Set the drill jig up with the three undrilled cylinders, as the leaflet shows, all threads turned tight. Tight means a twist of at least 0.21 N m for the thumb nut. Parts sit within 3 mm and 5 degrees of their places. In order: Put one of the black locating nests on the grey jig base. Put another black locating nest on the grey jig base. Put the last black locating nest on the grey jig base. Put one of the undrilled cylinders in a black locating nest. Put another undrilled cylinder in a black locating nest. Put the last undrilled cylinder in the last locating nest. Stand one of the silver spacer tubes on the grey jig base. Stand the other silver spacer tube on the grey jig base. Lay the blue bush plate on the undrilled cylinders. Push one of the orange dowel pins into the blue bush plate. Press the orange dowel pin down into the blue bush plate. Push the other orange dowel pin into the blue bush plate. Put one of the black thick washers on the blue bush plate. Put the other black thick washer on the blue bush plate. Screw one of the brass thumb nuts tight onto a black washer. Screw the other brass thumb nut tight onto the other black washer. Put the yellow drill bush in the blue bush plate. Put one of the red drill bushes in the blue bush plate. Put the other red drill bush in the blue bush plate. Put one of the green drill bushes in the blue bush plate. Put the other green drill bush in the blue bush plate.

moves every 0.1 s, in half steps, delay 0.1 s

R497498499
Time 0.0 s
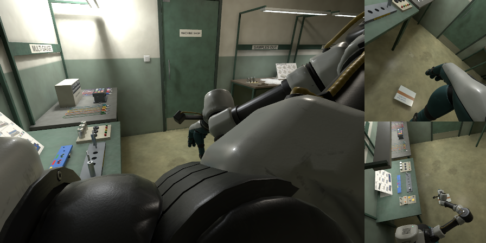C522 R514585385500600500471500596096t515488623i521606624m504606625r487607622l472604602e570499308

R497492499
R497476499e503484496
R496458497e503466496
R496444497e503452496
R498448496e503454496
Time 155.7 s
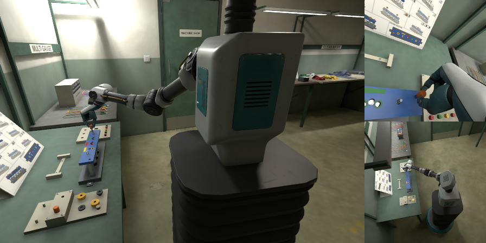C522 R372604486499600501401499512005t515532624i516558626m507545563r490542556l478542551e470561452

R502506499
R502508499
R504506498
R504508498
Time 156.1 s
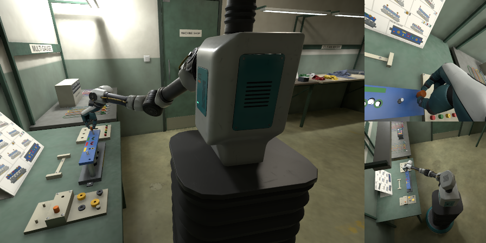C522 R372606486499600501401499512005t515532624i516558626m507545563r490542556l478542551e470561451

R504510498
R504494498
hold
hold
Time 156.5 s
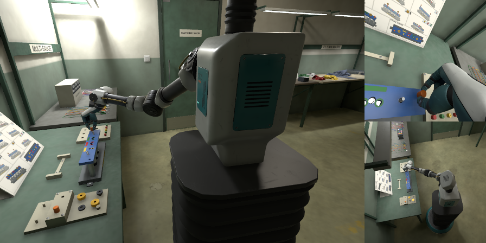C522 R372606486499600501401499512005t515532625i516558625m507545563r490542556l478542551e470561451

R505496496
hold
hold
Rt501505499i501495499
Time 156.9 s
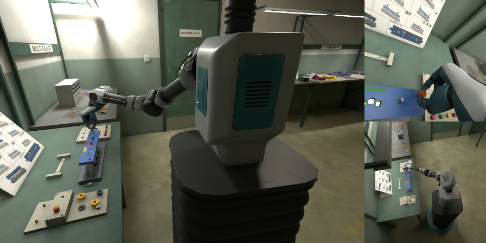C522 R372606486499600501401499512005t515532625i516558625m507545563r490542556l478542551e470561451

Rt500501500i500499500
Rt500498500i500502500
Rt500496500i500503500
Rt500494499i499507499m500500502r500499501l500499501
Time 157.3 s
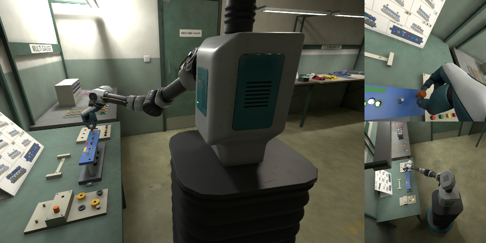C522 R372606486499600501401499512008t515530625i516560626m507545563r490542556l478542551e470561451

Rt500496500r500497503l500500503
Rt500499500m500499506r500499506l501498505
Rt500501500m500497506r500499505l500499503
R504488498m499499507l501498504
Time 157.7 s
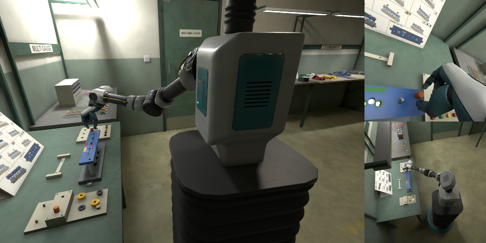C522 R372606486499600501401499512015t515526625i515566625m507545566r490540560l478541554e470561451

R504468498t500501500m499500505r500500502l501499504
R497458499r500500502l501499503
R482468500m500500502r500500502
R474488497r500500502l500500501
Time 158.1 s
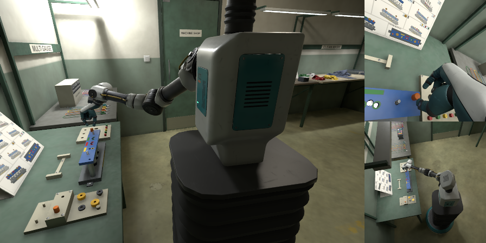C522 R371602486499600501401498512013t515527624i515567625m506543573r490540564l479539559e470560452

R480498496
Rm500501501
hold
hold
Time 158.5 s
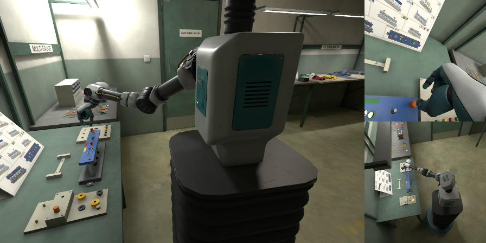C522 R367601486499600501401499512013t515527624i515567625m506543574r490540566l479539560e464557449

hold
hold
hold
R505494496
hold
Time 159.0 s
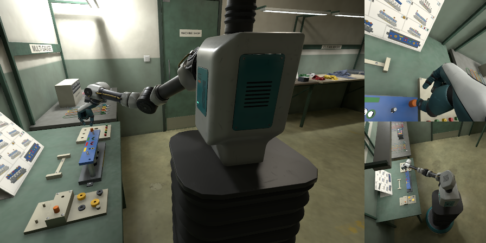C522 R367601486499600501401499512013t515527624i515567625m506544574r490540566l479539560e464557449

hold
hold
hold
R504500498
R504504498
